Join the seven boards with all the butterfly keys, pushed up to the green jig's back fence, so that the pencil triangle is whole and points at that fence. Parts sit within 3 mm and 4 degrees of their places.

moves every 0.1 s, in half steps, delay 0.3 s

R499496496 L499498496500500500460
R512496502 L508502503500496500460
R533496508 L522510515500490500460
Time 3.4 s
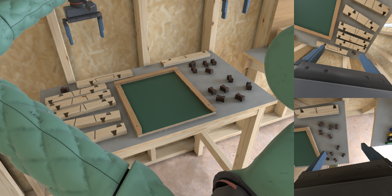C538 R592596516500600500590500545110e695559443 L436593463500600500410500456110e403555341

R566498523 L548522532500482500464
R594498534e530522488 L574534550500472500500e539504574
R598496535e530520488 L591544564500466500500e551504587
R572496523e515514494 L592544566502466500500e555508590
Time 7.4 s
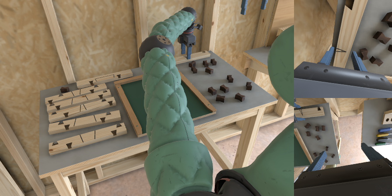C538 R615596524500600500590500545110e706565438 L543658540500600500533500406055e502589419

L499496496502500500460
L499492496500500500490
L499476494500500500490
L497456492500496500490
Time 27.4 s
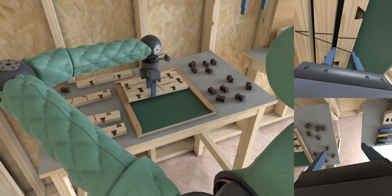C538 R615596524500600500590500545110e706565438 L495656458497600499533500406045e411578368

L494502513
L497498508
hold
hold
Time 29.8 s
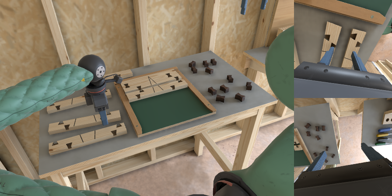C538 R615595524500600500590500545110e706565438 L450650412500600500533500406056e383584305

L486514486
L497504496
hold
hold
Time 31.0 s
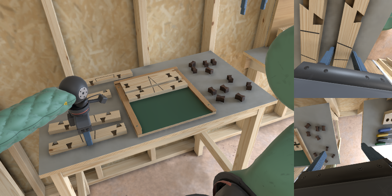C538 R615596524500600500590500545110e706565438 L436661397500600500533500406056e380592285

L500498498500500500490
L500494498500500500490
L500476498e501488508
L502456500500496500500e503480510
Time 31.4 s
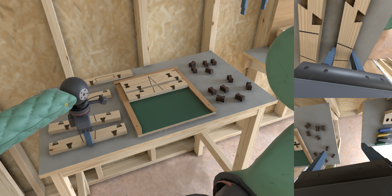C538 R615596524500600500590500545110e706565438 L436661398500600500533500406045e380592285

L519442512500474500500e504474531
L539438527500450500500e505468555
L553458539500432500500e508464576
L563484546500420500500e509470586
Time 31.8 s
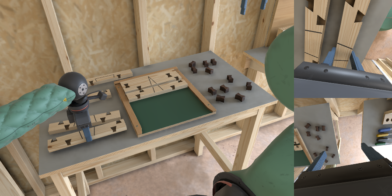C538 R615596524500600500590500545110e706565438 L437655398500600500537500407045e380590285

L563498546500418500500e513476590
L563498546502418500500e517478591
L563498544502416500500e519476587
L565498545502414498500e523476588
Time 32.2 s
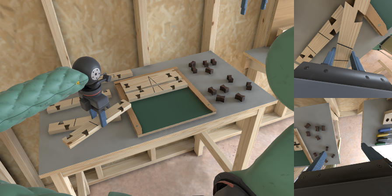C538 R615596524500600500590500545110e706565438 L449649407500600500579500438045e382583298

L563496544502416498500e527478588
L563496546500416500500e529476588
L563496546500416500500e535478591
L563496546500416500500e537476587
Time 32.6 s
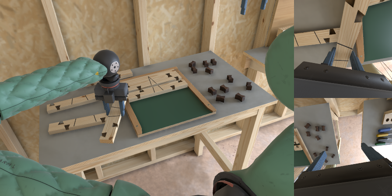C538 R615596524500600500590500545110e706565438 L463649417500600500600500496045e386577316

L563496546502416500500e540476584
L565496545502416500500e544478584
L563496544500416500500e544480580
L563498546500414498500e550478581
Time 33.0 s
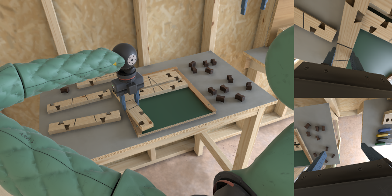C538 R615596524500600500590500545110e706565438 L477649428500600499583501556045e393571333

L563498546502416500500
L561496544502418500500
L563496544500416500500
L557498542500422498500e556484568
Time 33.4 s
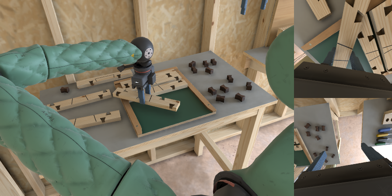C538 R615596524500600500590500545110e706565438 L489649437500600499541501591045e403565349

L545506530502442498500
L524514517502466500500
L509512505500484500500
L502502500500494500500
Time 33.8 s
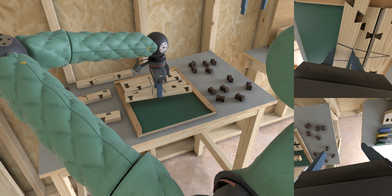C538 R615596524500600500590500545110e706565438 L504649448500600499476501597045e414559363

hold
hold
L499504496500500502500
L499514496499500504500
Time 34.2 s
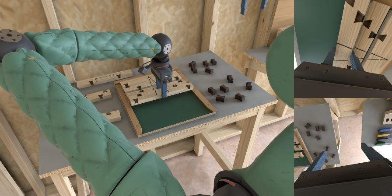C538 R615596524500600500590500545110e706565438 L506652450500600500465500594045e417559367

L498520498499500506500
L498518498
L502510500500500502500
L506504503
